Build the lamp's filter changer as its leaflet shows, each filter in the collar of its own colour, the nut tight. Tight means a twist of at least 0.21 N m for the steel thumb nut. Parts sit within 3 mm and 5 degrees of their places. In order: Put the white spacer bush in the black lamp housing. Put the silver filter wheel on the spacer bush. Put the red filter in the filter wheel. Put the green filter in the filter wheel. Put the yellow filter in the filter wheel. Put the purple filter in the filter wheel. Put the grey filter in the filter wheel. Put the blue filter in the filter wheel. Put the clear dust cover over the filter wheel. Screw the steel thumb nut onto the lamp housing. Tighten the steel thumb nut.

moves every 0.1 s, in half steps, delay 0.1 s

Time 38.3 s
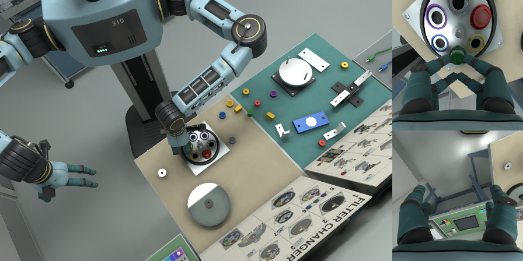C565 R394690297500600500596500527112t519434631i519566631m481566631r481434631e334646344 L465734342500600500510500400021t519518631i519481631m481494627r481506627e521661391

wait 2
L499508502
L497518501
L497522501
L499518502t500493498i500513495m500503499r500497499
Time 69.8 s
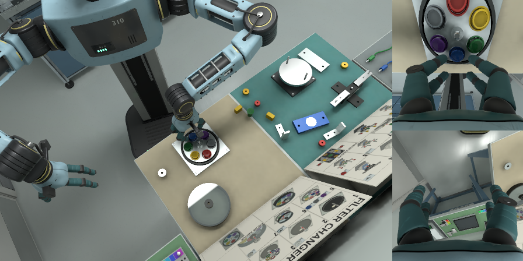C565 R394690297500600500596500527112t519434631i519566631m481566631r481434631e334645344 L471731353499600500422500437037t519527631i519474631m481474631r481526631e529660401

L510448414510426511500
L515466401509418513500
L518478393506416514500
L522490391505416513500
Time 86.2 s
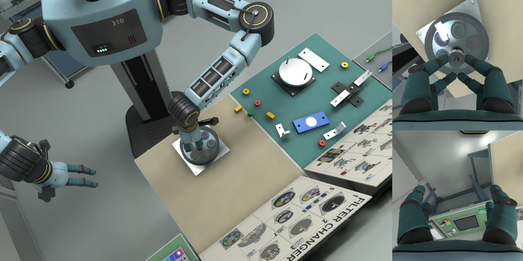C565 R394690297500600500596500527112t519434631i519566631m481566631r481434631e334646344 L475727343500600500497500400024t519518631i519478631m481491628r481508627e526657397

L508500526500646500500m500499500
L510500525500646500500i500512496m500499500r500501500
L516500521500646500500
L520500519502646501500i500513496
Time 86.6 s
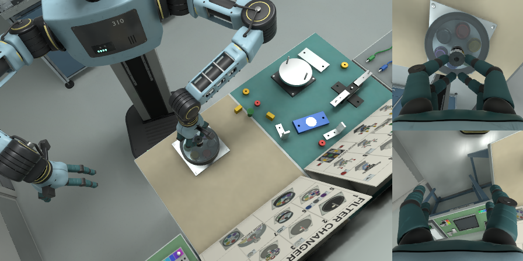C565 R394690297500600500596500527112t519434631i519566631m481566631r481434631e334646344 L476727347500600500423500437024t519518631i519478631m481490628r481509628e529658401

L523500513500646500500t500492498i500514496m500501500r500499500
L524500509500646500500t500491497i500515495m500502499r500498499e508498515
L525500503500644500500i500516495m500503499
L523500498500644500500i500515495m500502499
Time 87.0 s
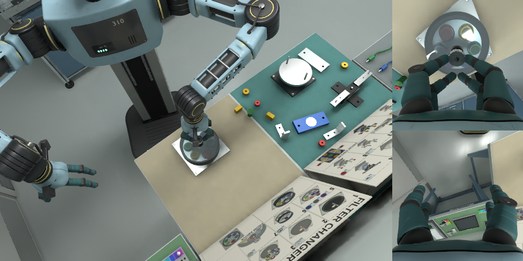C565 R394690297500600500596500527112t519434631i519566631m481566631r481434631e334646344 L480727348500600500401500516024t519518631i519478631m481491627r481507627e531658404

L523500493500646500500
L521500488500646500500i500514495m500499500
L517500484500646500500t499492498r500500501e495500491
L513500482500646500500e495498491
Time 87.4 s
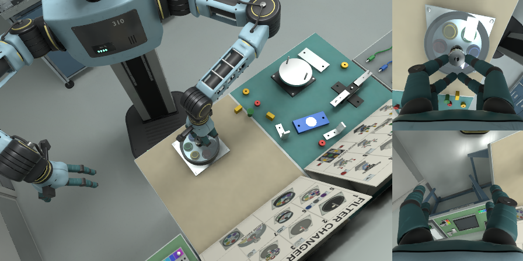C565 R394690297500600500596500527112t519434631i519566631m481566631r481434631e334646344 L484727346500600500447499585024t519518631i519478631m481491627r481507627e531659405

L508500479498646499500t499491497i500515495m500501500e492498485
L503500479498644499500i500514495m500501500e489502481
L500500482498626499500t500492498i500513496m500499501r500501500e489504481
L498500486500604500500t500493498i500512496m500498501r500502500e490500484
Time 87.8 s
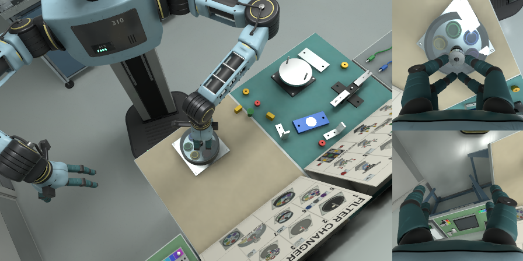C565 R394690297500600500596500527112t519434631i519566631m481566631r481434631e334646344 L485727342500600500526500597024t518518631i519478631m481491627r481507628e530658402

L497500492500566500500t500494499i500512497m500497501e493504488
Lt500495499i500511497m500497501r500503501
hold
Lt500494498
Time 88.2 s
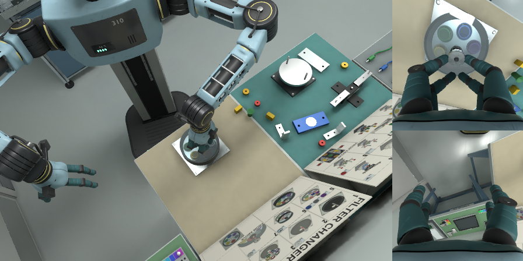C565 R394690297500600500596500527112t519434631i519566631m481566631r481434631e334646344 L484727341500600501552500585025t518518631i519478631m481489628r481509628e529659401

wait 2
Lt500497500i500506499
Lt500501500i500501500
Lt500502500i500498500m500498500r500502500
Lt500504500i500496500m500495500r500504500
Lt500508500i500493500m500491501r500511501
Li500493500m500490502r500512502
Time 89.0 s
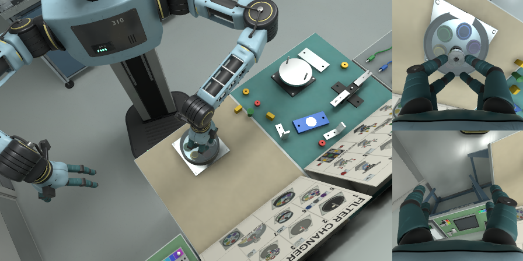C565 R394690297500600500596500527112t519434631i519566631m481566631r481434631e334646344 L484728341500600500552500585033t519522632i519474631m481484629r481514629e529659401

Lt500504500i500498500m500491502r500511502
Li500503500
L500498504498474499500m500496501r500504501
L501498512500430500500
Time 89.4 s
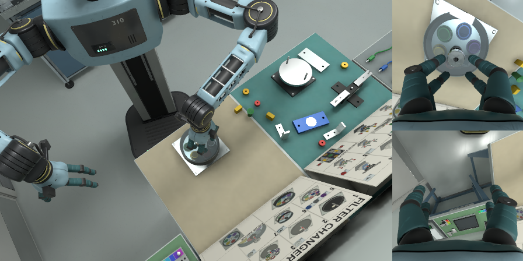C565 R394690297500600500596500527112t519434631i519566631m481566631r481434631e334646344 L484728341500600500552500585039t519527632i519472631m481476631r481524631e529659401

L500498518500388500500
L500498522500364500500e505496509
L495498524500356500500e505496509
L491498522500354500500e505492509
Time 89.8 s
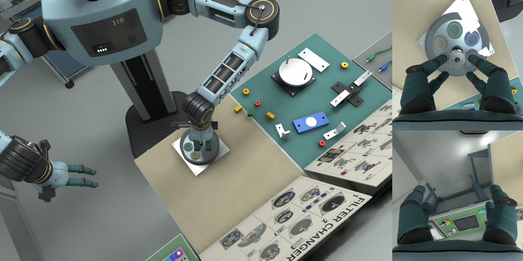C565 R394690297500600500596500527112t519434631i519566631m481566631r481434631e334646344 L484727344500600500482500598037t519526632i519474631m481475631r481525631e531658403

L487500523500354500500
L484500519500354500500
L481500515500354500500
L479498512500352500500
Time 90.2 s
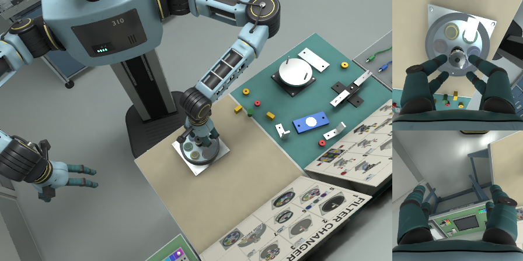C565 R394690297500600500596500527112t519434631i519566631m481566631r481434631e334646344 L482728347500600500414500551037t519526632i519474631m481475631r481525631e531658404

L477498507500352500500e493496488
L477498502500354500500e490494484
L478500496500354500500e489496481
L479500492500354500500e486500478
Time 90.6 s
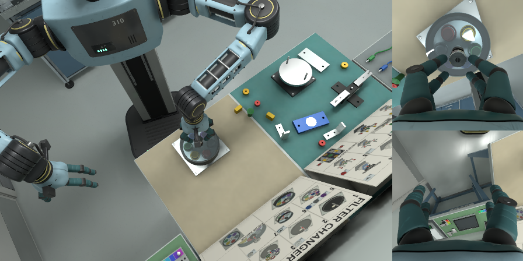C565 R394690297500600500596500527112t519434631i519566631m481566631r481434631e334646344 L478727347500600500405500469037t519526632i519474631m481475631r481525631e530658402

L481500489500354500500e486500478
L485500486500354500500e487496480
L489498481500354500500
L493498479500354500500
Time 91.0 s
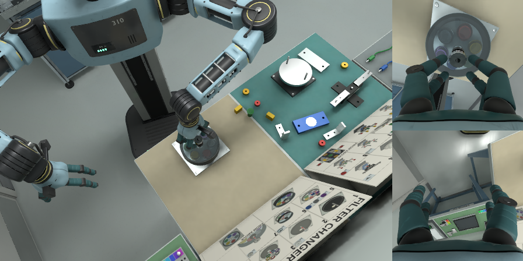C565 R394690297500600500596500527112t519434631i519566631m481566631r481434631e334646344 L476728345500600500461500408037t519526632i519474631m481475631r481525631e528657399

L497498479500354500500
L503500479500354500500
L507498481500354500500e492496489
L512498484500354500500e495494493
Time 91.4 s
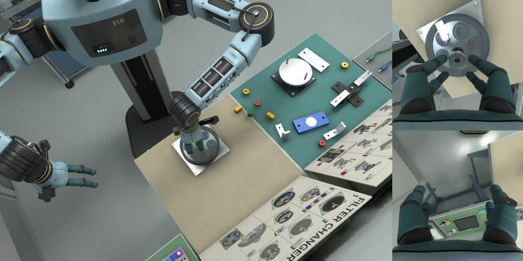C565 R394690297500600500596500527112t519434631i519566631m481566631r481434631e334646344 L476728341500600500544500410037t519526632i519474631m481475631r481525631e526658397

L516498485498354499500e497496496
L520500490498354499500e500500500
L522500495500354500500e501496503
L522500500500354500500e504494506
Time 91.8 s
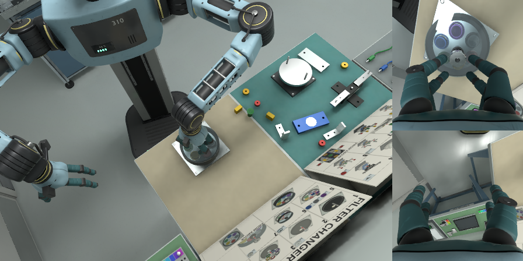C565 R394690297500600500596500527112t519434631i519566631m481566631r481434631e334646344 L479728338500600500597500474037t519526632i519474631m481475631r481525631e526657397

L519498502500380500500t500494500i500505500m500505500r500495500e504496506
L512498503500424500500e503502504
Lt500494500i500505500m500505500r500495500
Lt500496500i500502500m500505500r500495500
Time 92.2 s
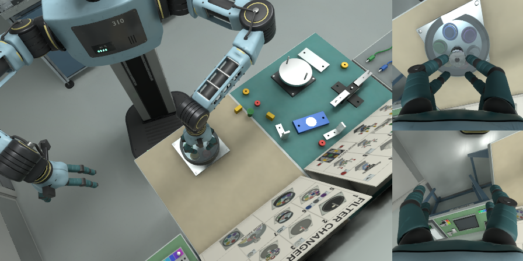C565 R394690297500600500596500527112t519434631i519566631m481566631r481434631e334646344 L481727338500600500596500528028t519521632i519477631m481479631r481521631e527656398

Lt500495498i500508498m500506498r500494498
Lt500490496i500515495m500513495r500487495
Lt500487495i500521492m500517493r500483493
hold
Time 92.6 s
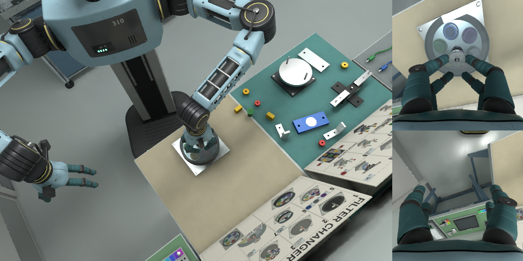C565 R394690297500600500596500527112t519434631i519566631m481566631r481434631e334646344 L481728338500600500596500528025t519520631i519478631m481487629r481513629e527656398

L495498502500526500500t500486495i500522492m500509496
L488498501500570500500t500490497i500515495m500499501r500501501
L481498502500612500500t500494499i500510498m500494503r500506503
L477498507500636500500i500510497m500495502r500505502
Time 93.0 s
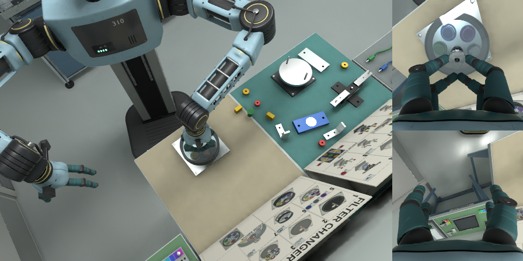C565 R394690297500600500596500527112t519434631i519566631m481566631r481434631e334646344 L480728338500600500600500507025t519519631i519479631m481493627r481507627e527657398

L477498511500642500500t500493498i500512496m500498501r500502501e492498489
L480500515500644500500t500492497i500513496
L482500518500644500500t500491497i500513496m500502499r500498499
L485500522500644500500t500490497i500514496m500503499r500497499
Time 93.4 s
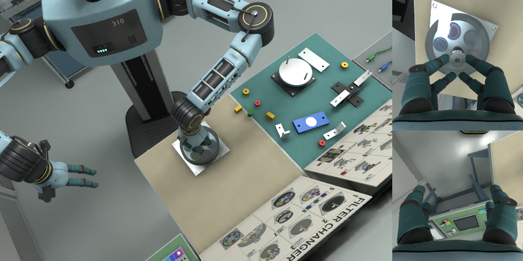C565 R394690297500600500596500527112t519434631i519566631m481566631r481434631e334646344 L476728340500600500565500424025t519520631i519479631m481490628r481510628e526657396

L491498524500644500500t500488496i500517494m500505498r500495498
L497498525500644500500i500517494m500505498r500495498
L500498527500646500500m500503499r500497499e511502514
L506498525500646500500t500489497i500515495m500501500r500499500e509498513
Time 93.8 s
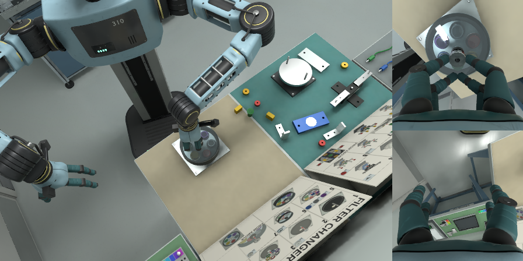C565 R394690297500600500596500527112t519434631i519566631m481566631r481434631e334646344 L475728343500600500497500400025t519520631i519479631m481493627r481507627e526658397

L510500525500644500500t500490497m500499500r500501500e512500517
L515500520500644500500i500514495e510498516
L518500518500644500500t500491497i500512496m500499500r500502500
L520498514500644500500m500499501r500501501
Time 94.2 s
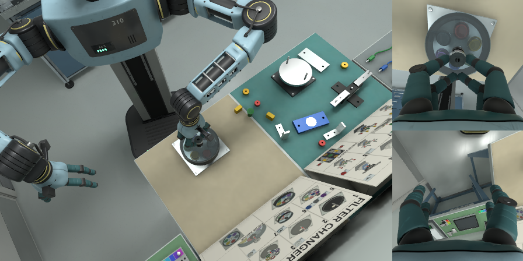C565 R394690297500600500596500527112t519434631i519566631m481566631r481434631e334646344 L477728347500600500417500445025t519520631i519479631m481492627r481508627e529657401

L522498509500644500500
L524498505500644500500t500490497i500514496m500501500r500499500
L523500498500644500500i500515495r500498499
L522500495500644500500i500514495e504498506
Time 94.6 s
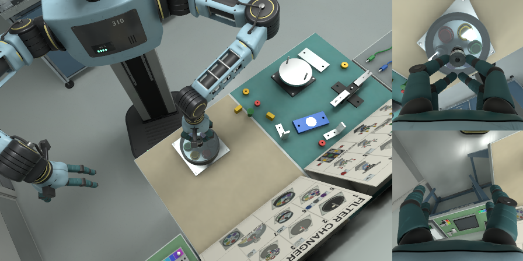C565 R394690297500600500596500527112t519434631i519566631m481566631r481434631e334646344 L481728348500600500403500525025t519520631i519479631m481492628r481508627e531659404

L520500490500644500500i500513496r500500499
L518498486500646500500t500491497m500499500r500501500
L513498482500646500500
L510498480500646500500r500501501
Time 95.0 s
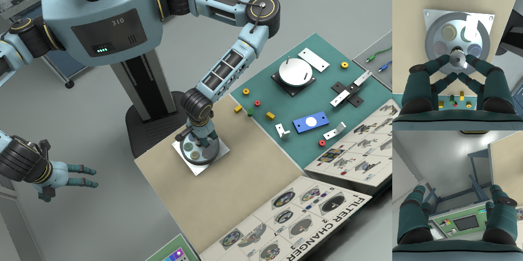C565 R394690297500600500596500527112t519434631i519566631m481566631r481434631e334646344 L484728346500600500445500584025t519520631i519479631m481492627r481508627e531658404

L503500479500644500500t499490497i501514495m500501499r500499500e489500481
L499500479498644499500i501515495m500502499r500498500e489500481
L497498483498620499500t500495499i500508498m500501500r500499500e490496484
L496498489500580500500t501500500i500500501m500499501r500501500
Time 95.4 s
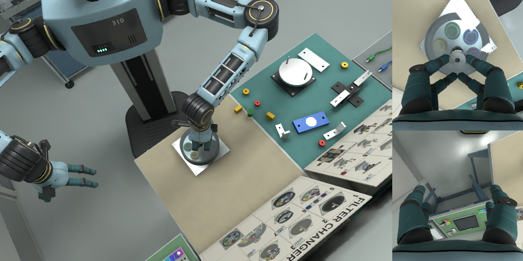C565 R394690297500600500596500527112t519434631i519566631m481566631r481434631e334646344 L484728342500600500526500597025t519520631i519479631m481492627r481508627e530659402

L497498496500540500500t501502500i500498500m500497501r500503500
Lt500504500i500496500m500495501r500505501
L499500502t499507500i500494500m500488502r500511502
Lt499505500i500495500m500487503r500513503
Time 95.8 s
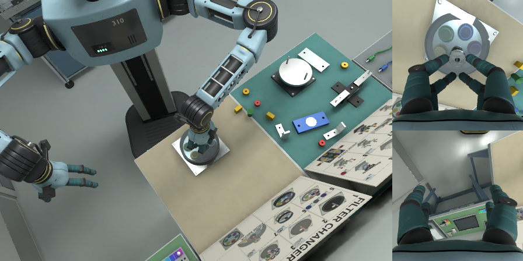C565 R394690297500600500596500527112t519434631i519566631m481566631r481434631e334646344 L484728341500600500550500586033t519524631i519475631m481488628r481512628e529658401

Lt499502500i500498500m500488503r500512503
Lm500492502r500509502
L500498504500492500500m500495501
L502498510500452500500
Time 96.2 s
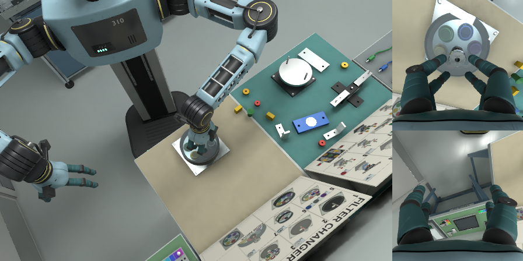C565 R394690297500600500596500527112t519434631i519566631m481566631r481434631e334646344 L484728341500600500549500587037t518526631i519473632m481476631r481524631e529658401

L503498517500406500500m500498500r500502500
L502498523500372500500
L499500524500358500500e507498512
L495500524500354500500e505496509
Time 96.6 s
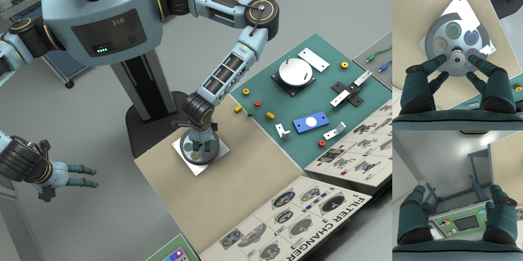C565 R394690297500600500596500527112t519434631i519566631m481566631r481434631e334646344 L484728343500600500500500600037t518526631i519473632m481474631r481526631e530659403

L490500522500354500500e502492505
L486498520500354500500
L482498518500354500500
L478498514500354500500
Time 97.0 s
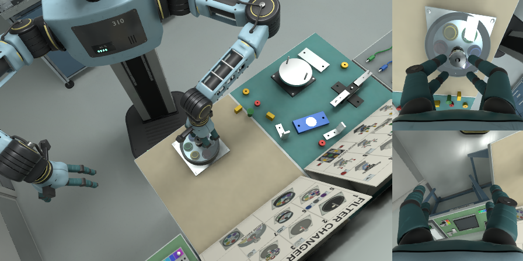C565 R394690297500600500596500527112t519434631i519566631m481566631r481434631e334646344 L483728346500600500425500566037t518526631i519473632m481474631r481526631e531658404

L476500508500354500500
L477500502500354500500
L477500498500354500500e489496481
L478498494500354500500e489494481
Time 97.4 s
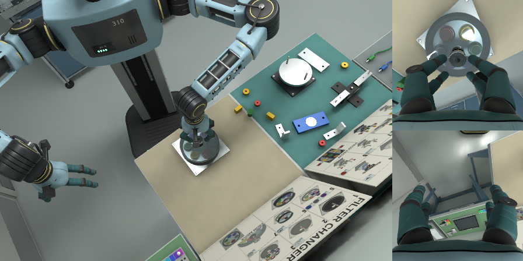C565 R394690297500600500596500527112t519434631i519566631m481566631r481434631e334646344 L479728347500600500403500476037t518526631i519473632m481474631r481526631e530658402

L480498490500354500500e484492477
L485498486500354500500
L486498482500354500500
L492498480500354500500
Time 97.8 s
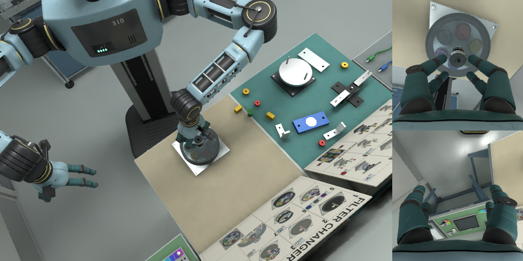C565 R394690297500600500596500527112t519434631i519566631m481566631r481434631e334646344 L476728345500600500445500416037t518526631i519473632m481474631r481526631e528657400

L494500480500354500500
L501500479500354500500
L505500480500354500500e489496486
L510498483500354500500
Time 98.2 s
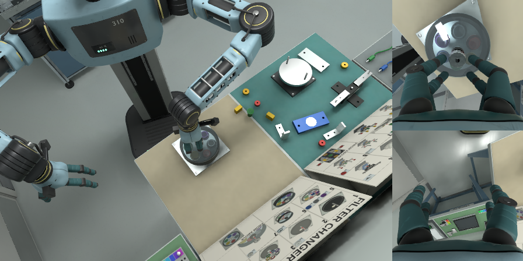C565 R394690297500600500596500527112t519434631i519566631m481566631r481434631e334646344 L475728341500600500537500407037t518526631i519473632m481474631r481526631e526658397

L516498485500354500500
L519498489498354499500
L521500493500354500500
L523500498500354500500e501494503
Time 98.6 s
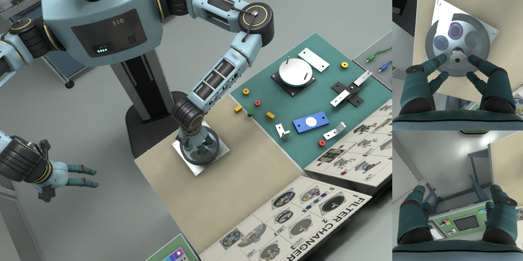C565 R394690297500600500596500527112t519434631i519566631m481566631r481434631e334646344 L478728339500600500594500467037t518526631i519473632m481474631r481526631e526657397

L521500501500360500500t500494500i500506500m500505500r500496500e504494506
L516498503500400500500
Li500506500m500505500r500496500
Lt500496500i500505500m500505500r500496501
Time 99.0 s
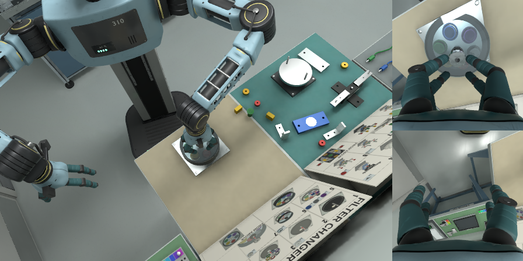C565 R394690297500600500596500527112t519434631i519566631m481566631r481434631e334646344 L481728338500600500596500528028t518522631i519477632m481478631r481523631e527656398

Lt500499499i500501499r500496500
Lt500497499i500506498m500504499r500497499
Lt500492497i500513495m500510496r500491496
Lt500487496i500521493m500516494r500484494
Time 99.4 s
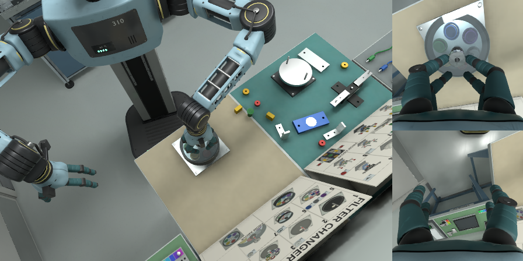C565 R394690297500600500596500527112t519434631i519566631m481566631r481434631e334646344 L481728339500600500595500531027t518521631i519478631m481482631r481519631e527656398

L497498501500508500500t500486495i500522492m500516493r500484494
L491498500500546500500i500522492
L484498501500592500500m500505498r500495498
L479498503500628500500t500487496i500520493m500503499r500497499
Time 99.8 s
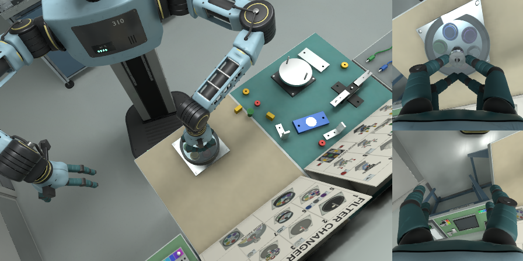C565 R394690297500600500596500527112t519434631i519566631m481566631r481434631e334646344 L480728338500600500600500510024t518519631i519479631m481495626r481507626e527657398

L477498507500642500500t500488496i500519493m500502499r500498499
L479498512498644499500m500502499e495498493
L481498517498646499500t500489497i500518494m500501500r500499500
L484498519500646500500i500517494
